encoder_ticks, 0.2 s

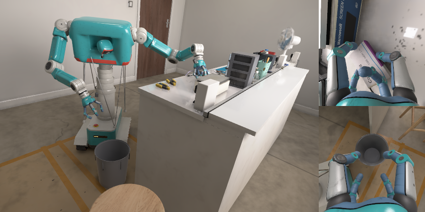R joints 41 11 -48 74 45 -55 111, 476 37 523, 18 54 -82, 47 -78 -41, 69, tips 0 -42 123, 41 0 123, 0 41 123, -41 0 123. L joints -9 59 45 96 -119 82 -98, 364 714 780, 52 18 -83, 23 -97 -6, 57, tips 0 21 122, 50 0 123, 0 -49 125, 17 0 79. Torso joints 266. Camera 1604 334 1144, -90 8 -43, 5 99 10
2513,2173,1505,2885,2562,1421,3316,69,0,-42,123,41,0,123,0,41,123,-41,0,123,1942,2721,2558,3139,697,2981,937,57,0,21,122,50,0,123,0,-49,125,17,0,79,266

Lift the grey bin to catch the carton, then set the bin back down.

2513,2174,1505,2887,2562,1420,3317,70,0,-42,123,41,0,123,0,41,123,-41,0,123,1960,2752,2581,3113,761,3036,899,42,0,11,117,51,0,123,0,-35,125,17,0,79,266
